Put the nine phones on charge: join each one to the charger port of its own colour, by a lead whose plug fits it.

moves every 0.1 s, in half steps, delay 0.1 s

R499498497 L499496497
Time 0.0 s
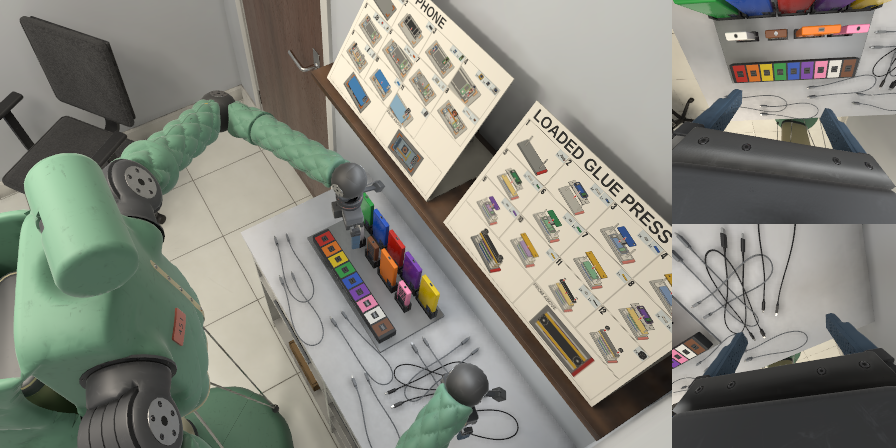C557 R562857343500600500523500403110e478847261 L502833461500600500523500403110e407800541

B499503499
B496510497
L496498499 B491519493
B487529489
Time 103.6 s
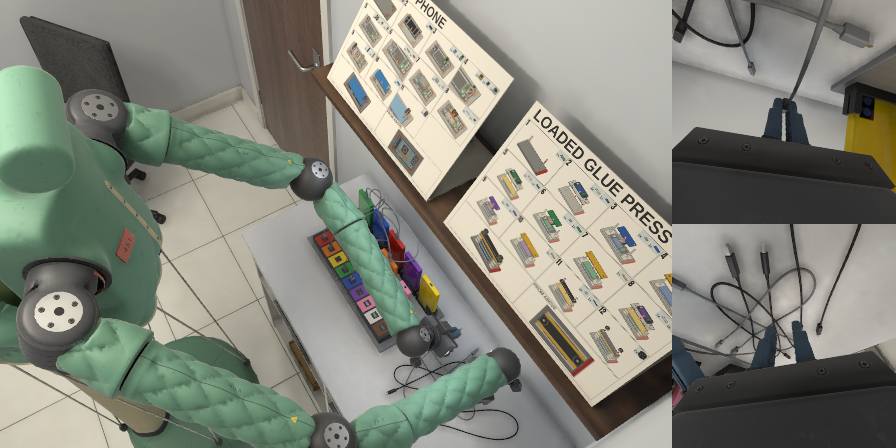C557 R573890366471596499503500400023e484787312 L575890409567566534450505587007e473804488

R492578514e500546566 L399424468502516494500
R499544502 L415416448506508500500
R497520497501500498500 L429414432509500505500e522472459
R496508499 L439426430511496506500
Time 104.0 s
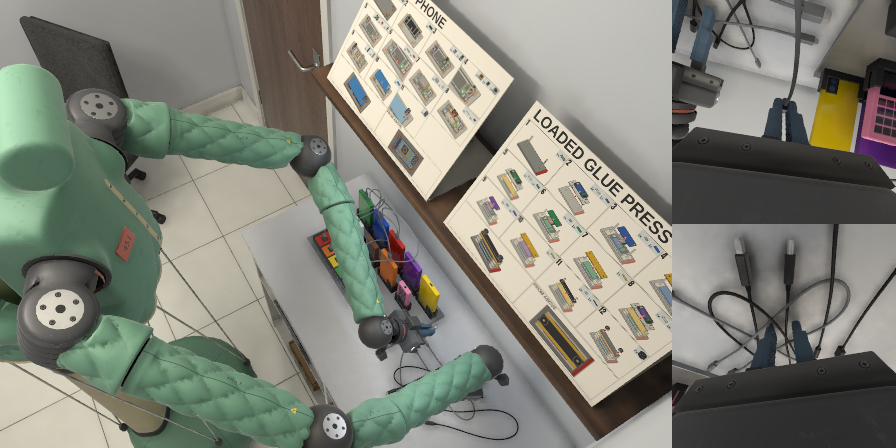C557 R572905371477597498507500400023e483794317 L556876403574563526462507592007e473800501

L457442445509496505500
R496504500 L472464466
L489484489
hold
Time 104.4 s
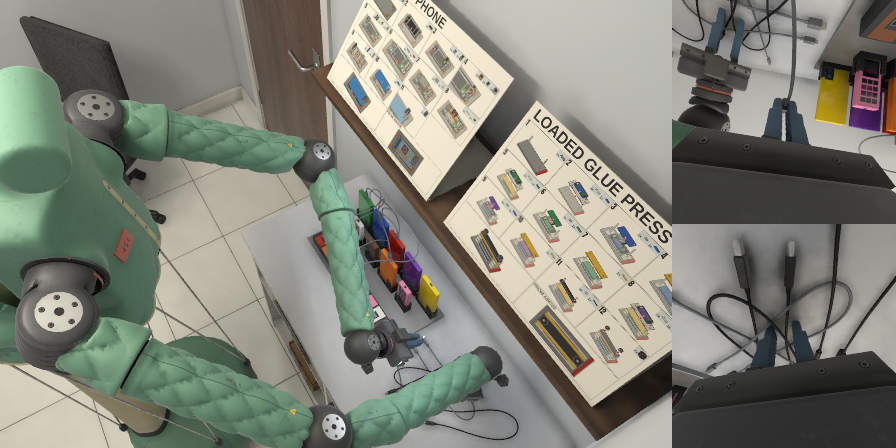C557 R573905371478598498508500400023e483794318 L547864392571564531460500592007e476796494

hold
hold
hold
hold
L497496503
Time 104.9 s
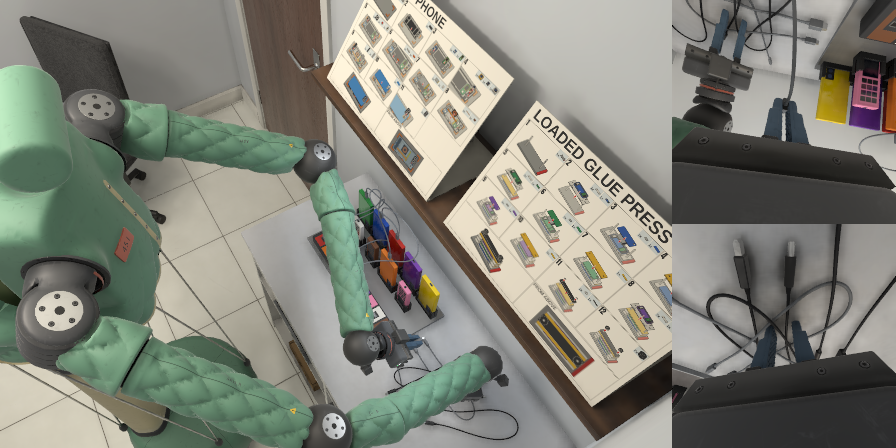C557 R573905371478598498508500400023e483794318 L546864392571564531460500592007e476796493

hold
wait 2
R496504500500500500477
hold
hold
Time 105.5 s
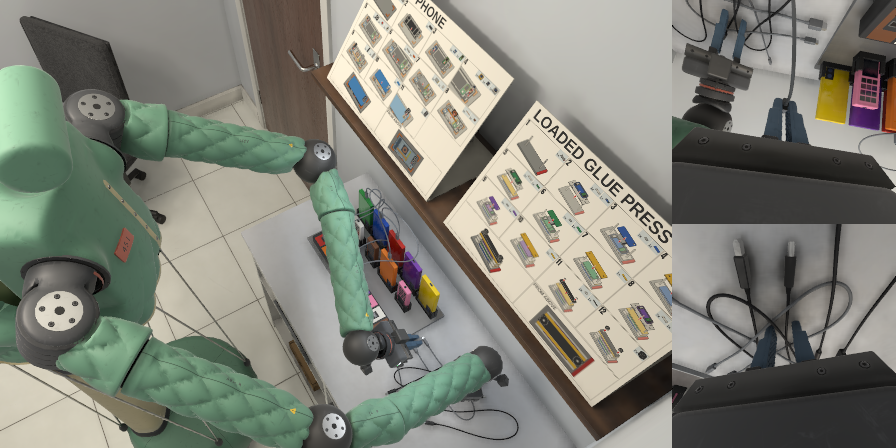C557 R573905371478598498508500400023e483794318 L546864392571564531460500592007e476796493

hold
L499494502499500502500
L499486502495504502500
L499474497484512502500
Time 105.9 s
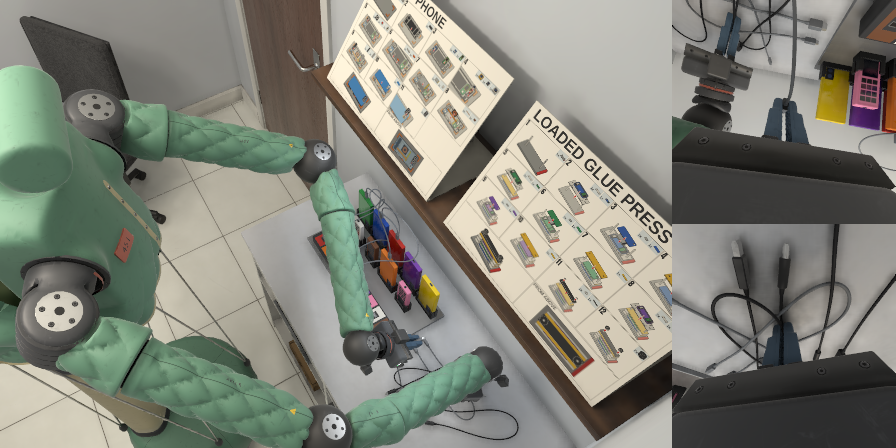C557 R573905370478598498508500400003e483794318 L546864392570564531460500592007e476796493

L498466493470524506500
L499462491456532509500
L496466488447538510500
L489470485440542505500
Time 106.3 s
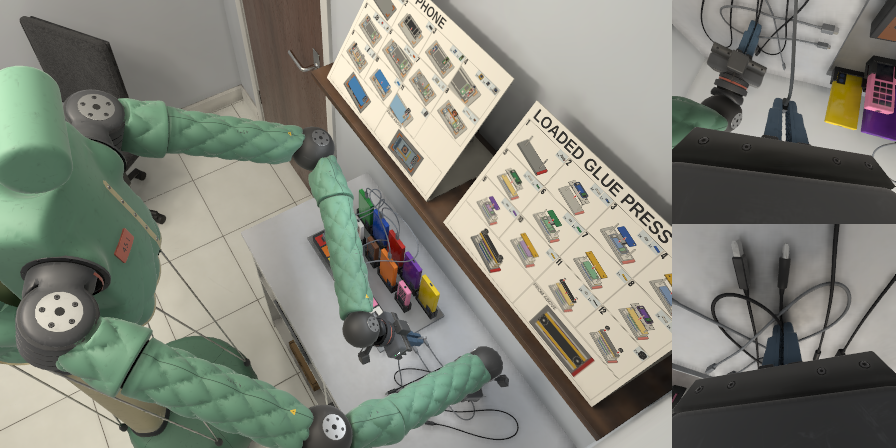C557 R573905370478598498508500400003e483794318 L546858390570571508473516595007e474795505

L481472482438544500500
L475468482436540493500
L468460483437536485500
L459452484439528475500e419578561
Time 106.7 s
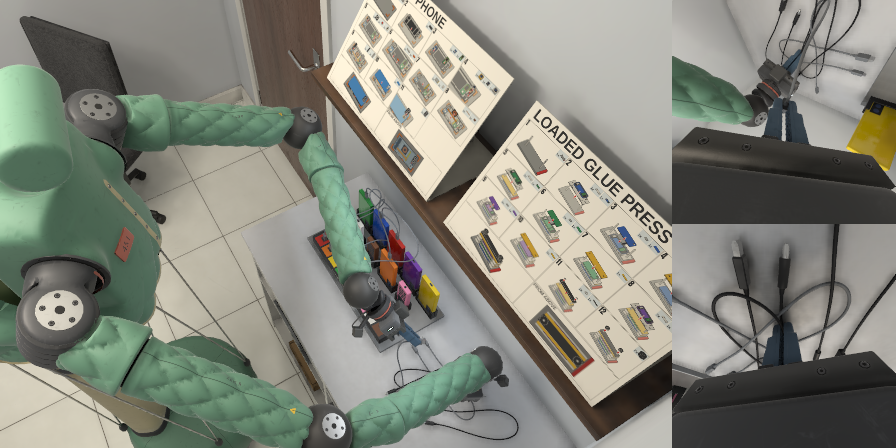C557 R573905370478598498508500400003e483794318 L544852386565564459499555584007e465799526

L449440487447518465500e413592542
L443432491456506458500e409604519
L443424493471494453500e404618493
L445414494484484451500e403622469
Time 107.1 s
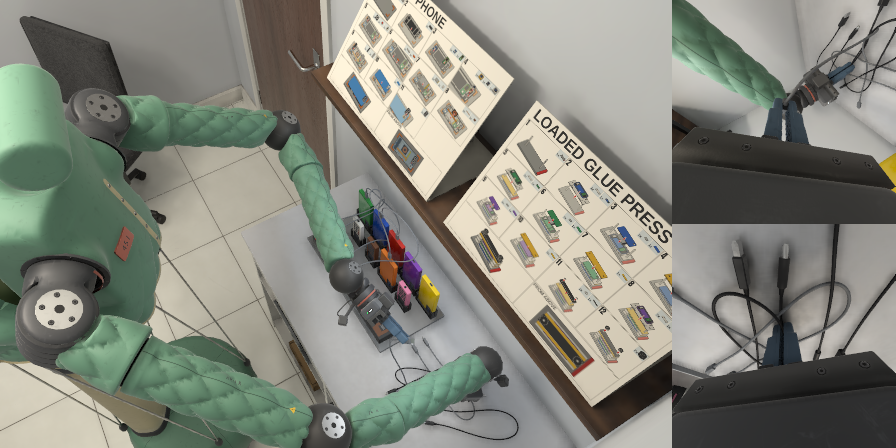C557 R573905370478598498508500400003e483794318 L535841384568528433525578558007e448816536

L446404495497474452500e425602456
L449400498508468456500e456568451
L454396497519466462500e498528454
L459392495527466469500
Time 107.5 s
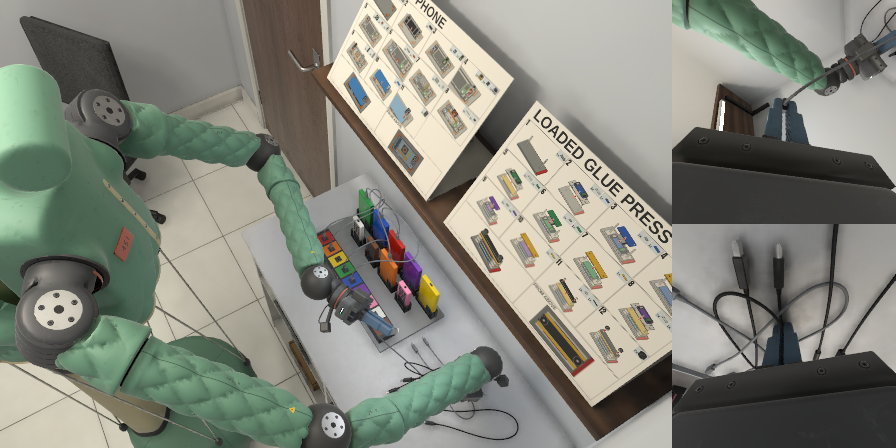C557 R573905370478598498508500400003e483795318 L524823383582502443540569561007e433835531

L466392494535470477500
L472394494539474487500
L479392494542478497500
L485396494541484505500
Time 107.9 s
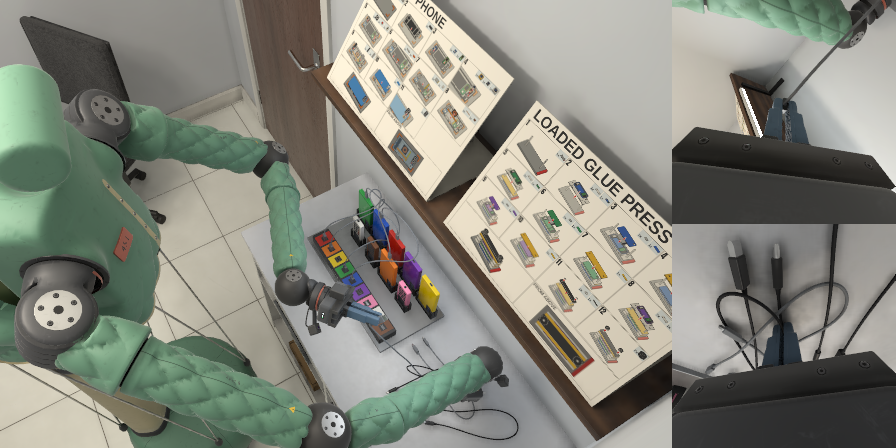C557 R573905370478598498508500400003e483795318 L517801381592499462535545582007e443831522

L489392494543488512500
L493394495542492520500
L496396499539496526500
L497392501536500529500
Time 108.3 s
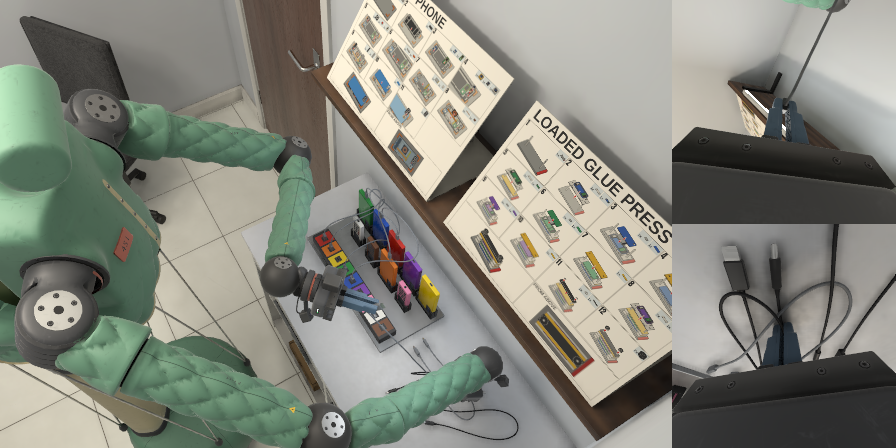C557 R573905370478597498508500400003e483795318 L516781380595516472524521595007e461814513

L496394505529502530500
L495394509525504531500
L493404512519504524500
L492420514513502518500
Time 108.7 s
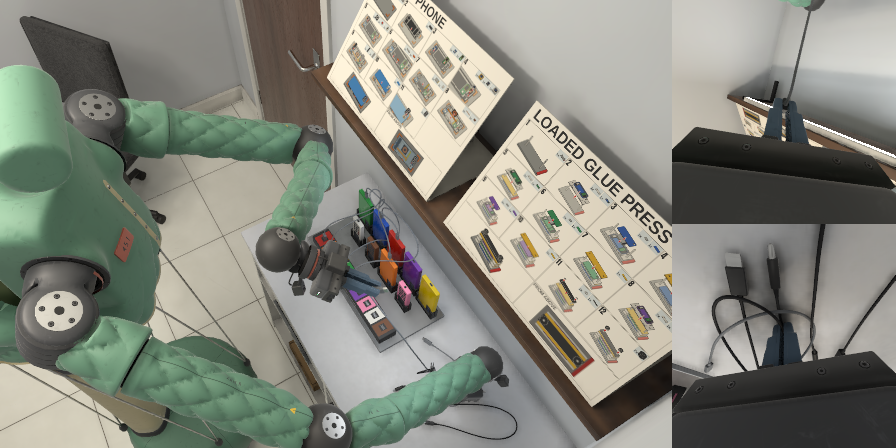C557 R573905370478597498508500400003e483794318 L516760380589541478523504597007e475793504

L493450512506500511500
L496472509
L498492506
L499496504500500500500
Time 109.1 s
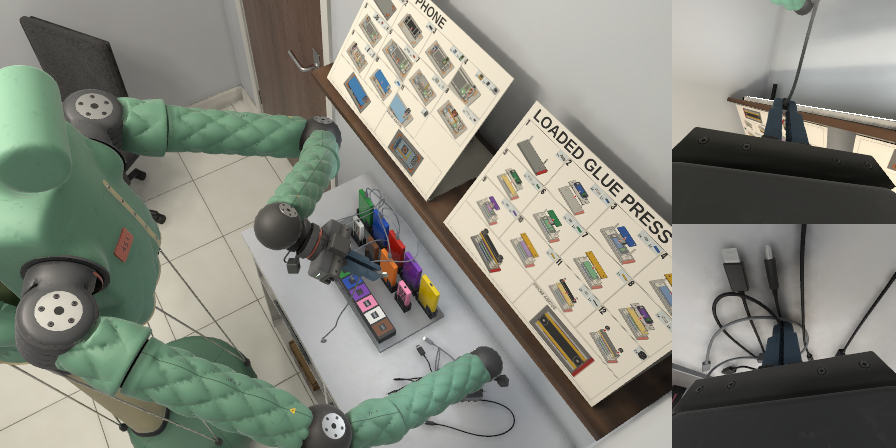C557 R573905370478598498508500400003e483794318 L515749382584550480524500597007e480783501

hold
L497498501
hold
hold
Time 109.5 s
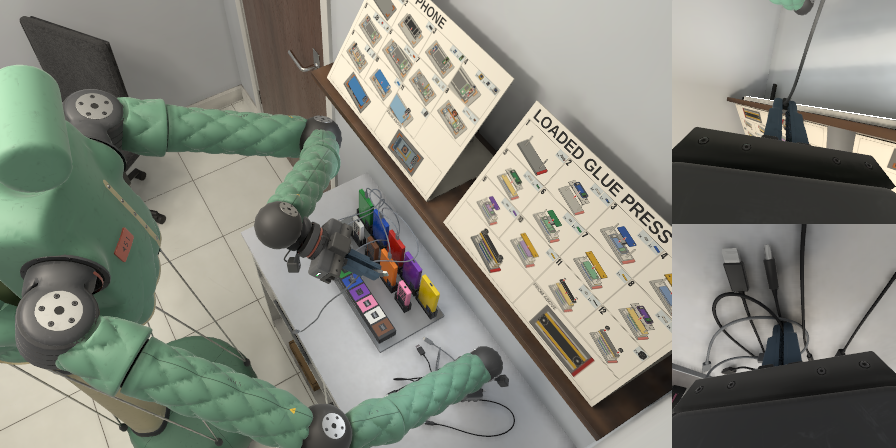C557 R573905370478598498508500400003e483794318 L515749382584550480524500597007e480783501

L497496503
hold
hold
L497498503
